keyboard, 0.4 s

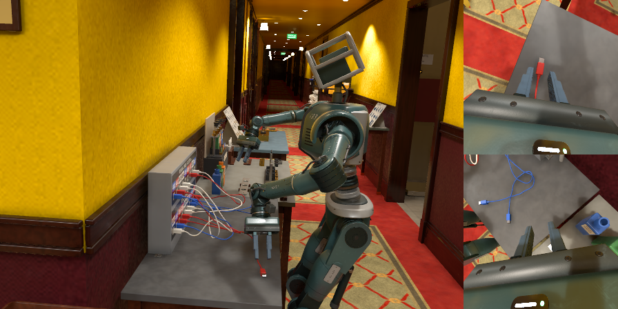R 67 453 2090, -33 82 -46, -82 0 58, 29. L 122 590 1286, 4 82 -57, -100 0 -7, 29. Base. Camera 645, 1 20 98, 100 -4 0

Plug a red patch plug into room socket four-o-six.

L> d1 f30 s13 i1
